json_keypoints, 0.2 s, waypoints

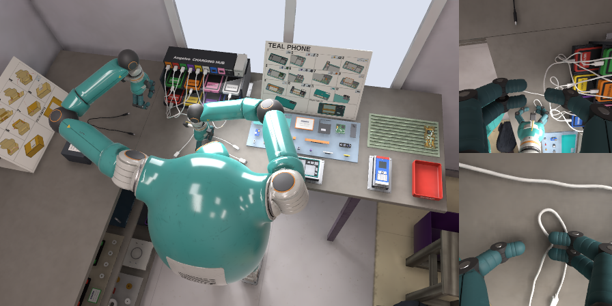R 345 143 6, 0 0 -100, 98 -18 0, 29, tips 0 -22 130, 12 24 131, -12 24 130. L 388 358 219, 0 0 -100, 98 -18 0, 21, tips 0 20 129, 12 -19 130, -12 -19 130. Base. Camera -357 -240 1348, 44 18 -88, 21 -97 -9
{"right": {"points": [345.5, 143.0, 125.6, 321.3, 147.4, 5.7, 369.1, 138.6, 5.6], "thumb": [0.0, -21.9, 129.7], "index": [11.5, 23.9, 130.8], "middle": [-11.5, 23.7, 130.3]}, "left": {"points": [388.8, 358.3, 339.3, 408.7, 354.7, 219.2, 368.0, 362.0, 219.4], "thumb": [0.0, 19.9, 129.5], "index": [11.5, -18.5, 130.5], "middle": [-11.5, -18.5, 130.4]}, "base": [0.0, 0.0, 0.000]}

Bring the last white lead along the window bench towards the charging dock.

{"right": {"points": [345.5, 143.0, 133.6, 320.0, 147.7, 13.7, 370.4, 138.3, 13.6], "thumb": [0.0, -22.2, 129.4], "index": [11.5, 26.8, 130.5], "middle": [-11.5, 26.5, 130.3]}, "left": {"points": [388.8, 358.3, 339.3, 408.8, 354.7, 219.2, 367.9, 362.0, 219.4], "thumb": [0.0, 19.8, 129.5], "index": [11.5, -18.5, 130.2], "middle": [-11.5, -19.0, 130.5]}}
